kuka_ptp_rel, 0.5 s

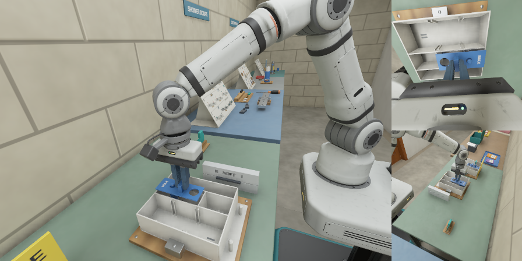R joints -40 27 92 0 60 -50, 486 361 107, 0 0 -100, 100 1 0, 11. Torso joints 424. Camera 276 670 424, 41 -81 -42, -90 -42 -8

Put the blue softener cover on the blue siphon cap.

PTP_REL {A1 0.02, A2 0.79, A3 0.84, A4 0.00, A5 -1.65, A6 -0.01}
GRIP(6.6)
